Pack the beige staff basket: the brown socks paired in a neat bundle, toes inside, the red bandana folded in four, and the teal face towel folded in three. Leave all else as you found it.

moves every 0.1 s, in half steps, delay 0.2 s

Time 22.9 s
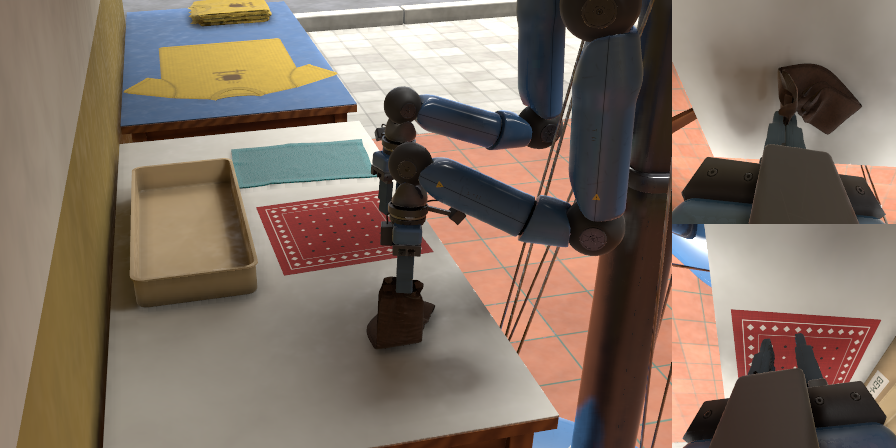C529 R525708636491600497413491451030e606670654 L526710557496598482509518598005e602671541

R488504604500534504500 L518550560467522505500
R487504601498534504500 L519546556469520506500
R486502597498532504500 L515536546476516505500
R488502588499530502500 L511526531483512504500
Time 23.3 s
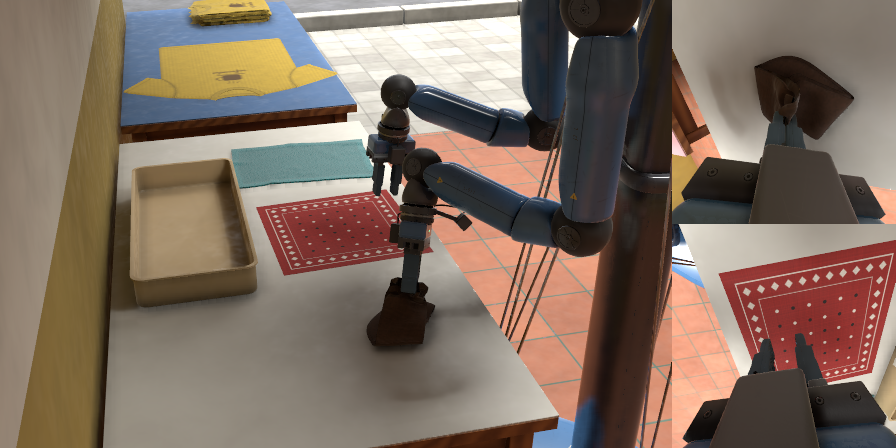C529 R522709658488599498404488476030e607670650 L530721571486590458524544586005e596671542

R490502568501524503500 L504512515
R493502545501516503500
R497500523
hold
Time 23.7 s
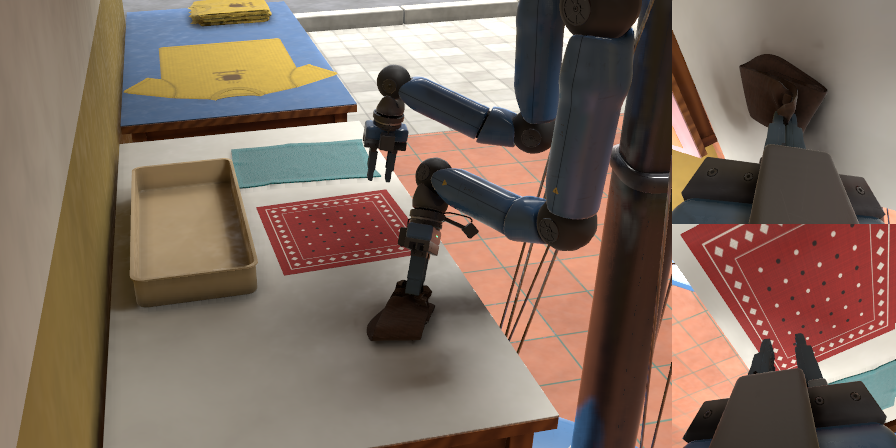C529 R520710677485599499401485497030e601671649 L532727578479582447529557577005e593671546

hold
hold
L502500501498500499540
L502500501498500499540
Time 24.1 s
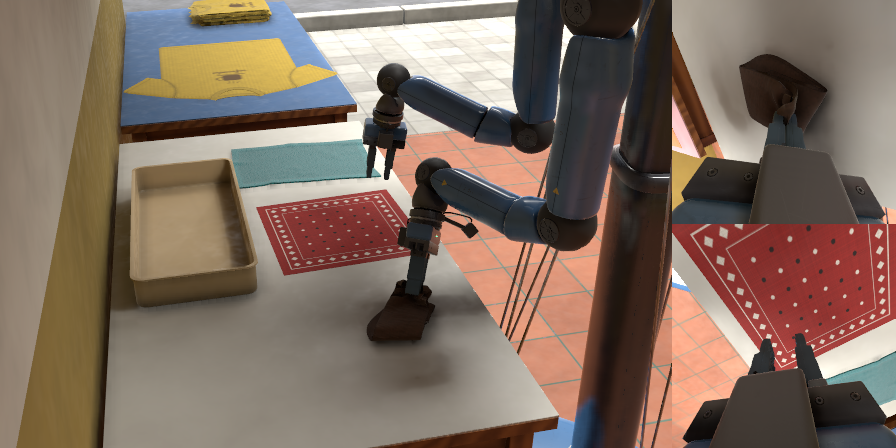C529 R520710680485599500401485500030e600671649 L532726578479583448529556577005e593671546

L500500500500500500540
L500500500500500500540
L500500500500500500531
hold
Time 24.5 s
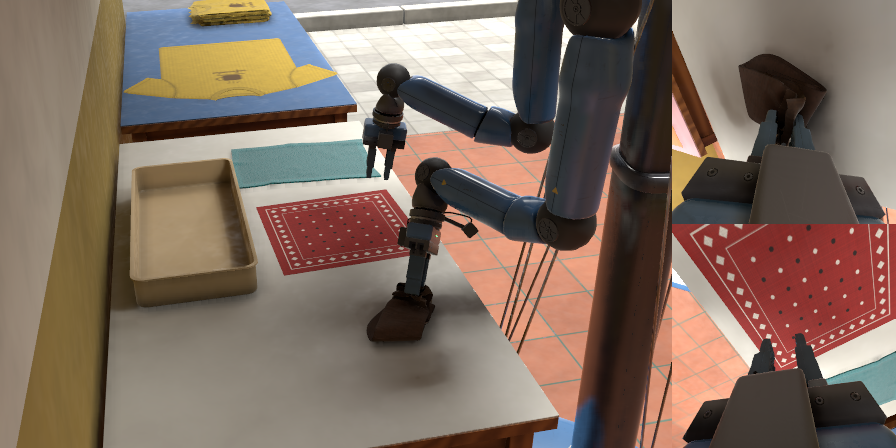C529 R520710680485599500401485500030e600671649 L532727578480583447530556577028e592671546

hold
hold
hold
hold
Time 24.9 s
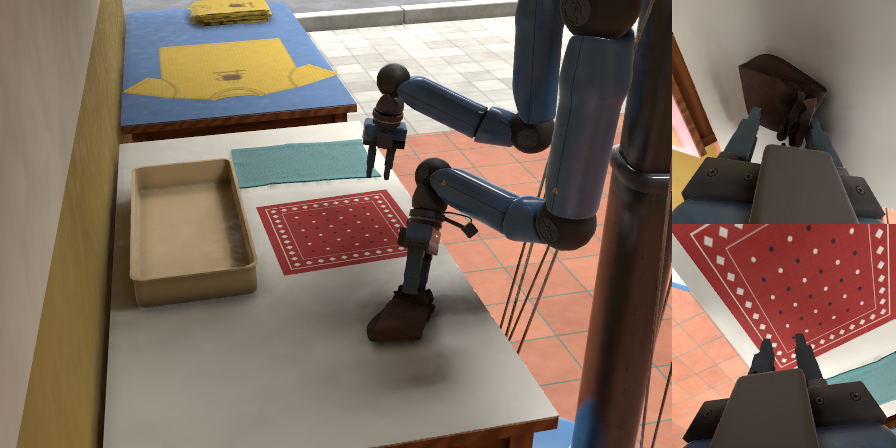C529 R520710680485599500401485500030e600671649 L532727579480583447529556577059e592671546

L500500500500502500500
L500504504497510503500
L500510509494518504500
L501512507493518501500
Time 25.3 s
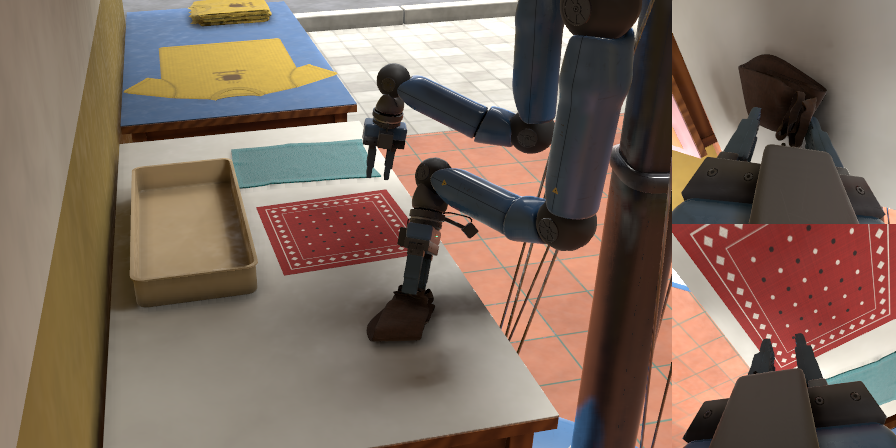C529 R520710680485599500401485500030e600671649 L532727579479582447531557576059e592671546

L500514504496512500500
L497516501
L499514497499502502500
L499508497
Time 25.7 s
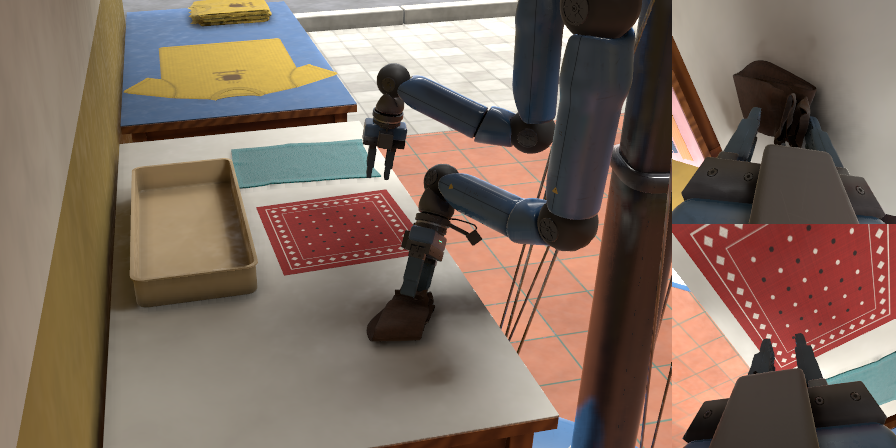C529 R520710680485599500401485500030e600671649 L532730580472580447538560570059e593671546

hold
hold
hold
L499504497500500500460
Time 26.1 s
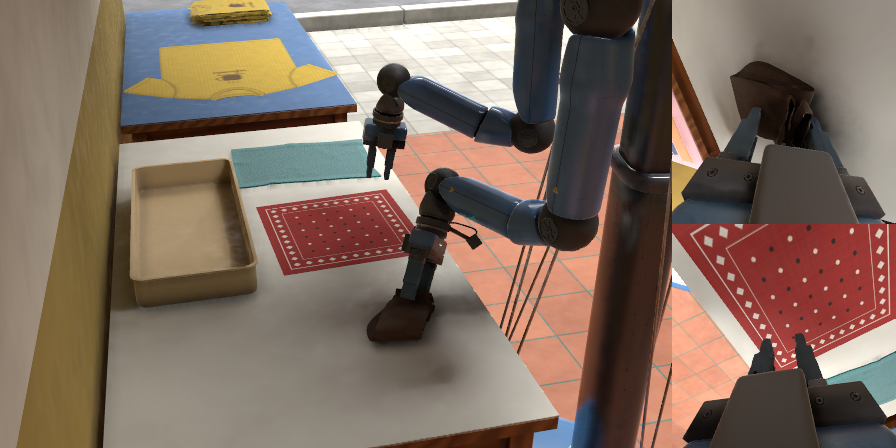C529 R520710680485599500401485500030e600671649 L532731580471579447538561570059e593671545

L496506494500500500460
L494512489500500500460
L490516483
L490516483497500501460
L492510488499500502490
L496504494500500500490
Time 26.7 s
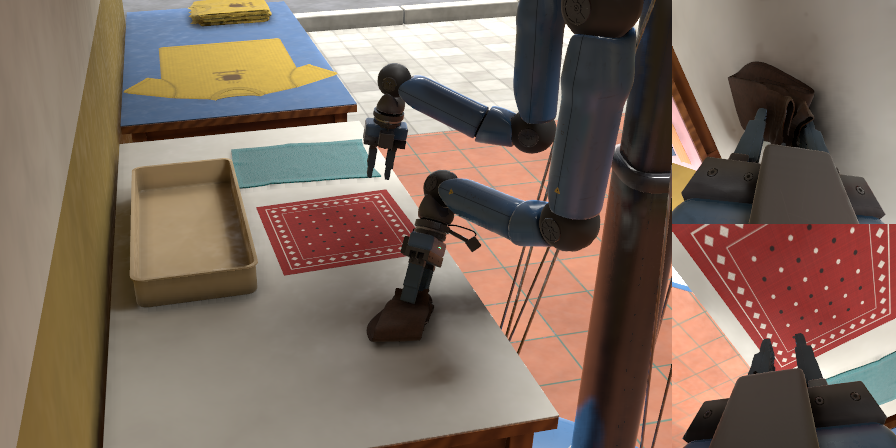C529 R520710680485599500401485500030e600671649 L532733578471580447538560570038e593671545

L501500498500500500493
L502500501500500500493
L500500500500500500494
L500500500500500500495
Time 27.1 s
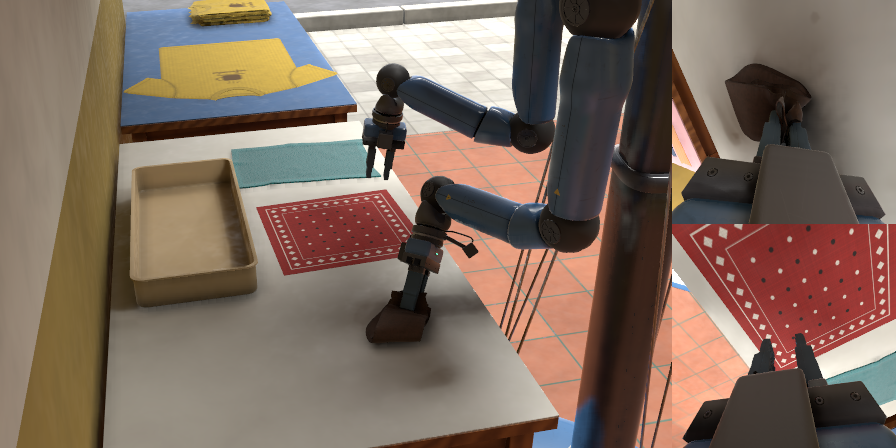C529 R520710680485599500401485500030e600671649 L530734576471580447538561570013e593671545

L500502500500500500495
L500502500500500500495
hold
hold
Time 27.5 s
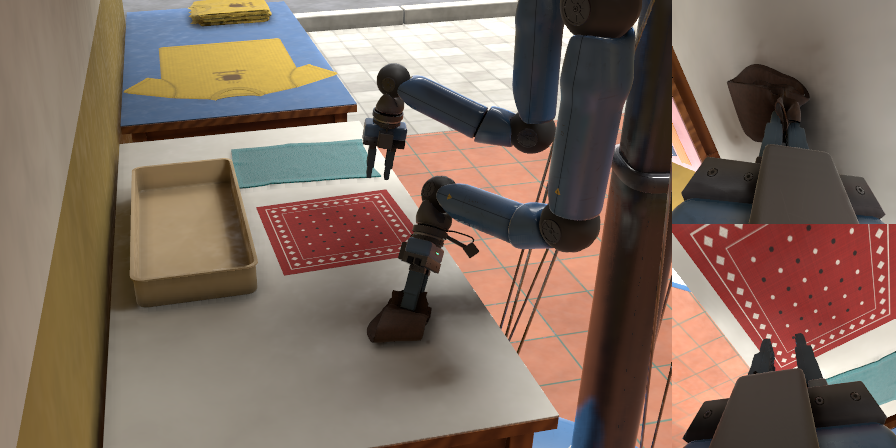C529 R520710680485599500401485500030e600671649 L531734577471579446538561570009e593671545

hold
hold
L498482495
L496460489
L490438483
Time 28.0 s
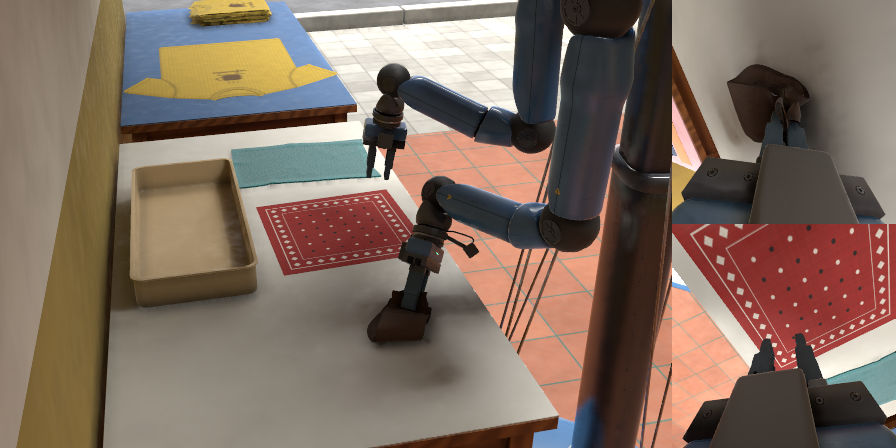C529 R520710680485599500401485500030e600671649 L531734577471579446538561570009e593671545

L486422477
L485412469499500502500
L480410465
L471414461500502504500
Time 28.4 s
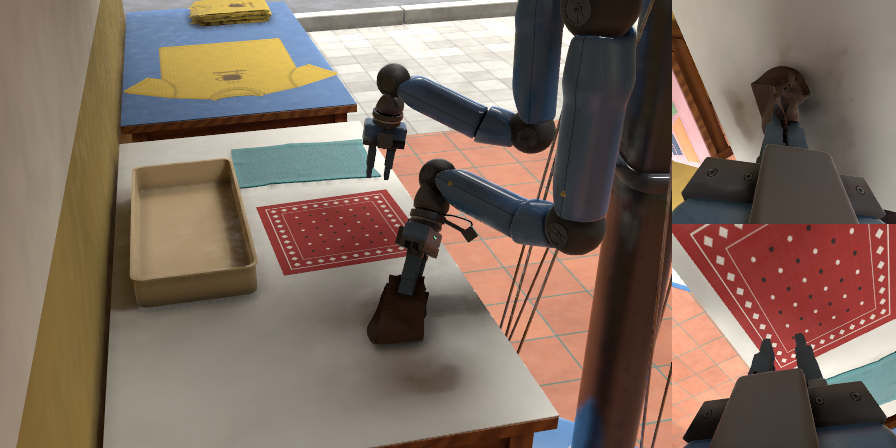C529 R520710680485599500401485500030e600671649 L529721573471580447538560570009e596671542

L460420456499506506500
L446436453497510503500
L434452452494514499500
L421468450494520499500
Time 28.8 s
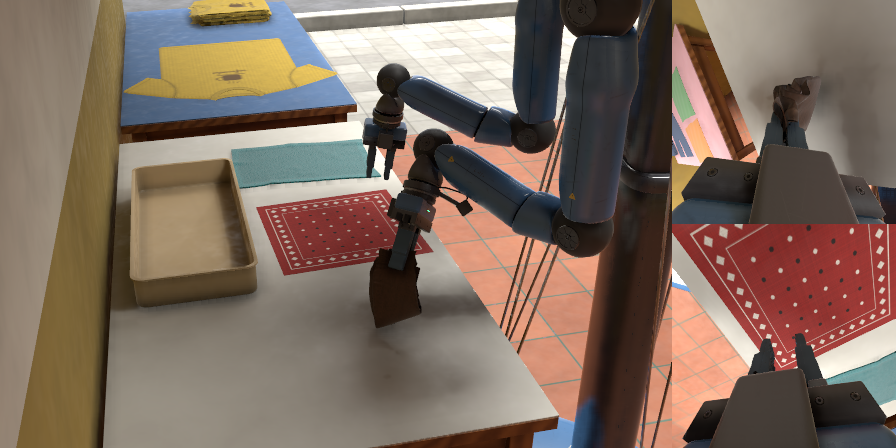C529 R520710680485599500401485500030e600671649 L522703565468580449538560570009e598671540

L414480452495524502500
L412486451496524505500
L411488453498524506500
L411490453498526506500
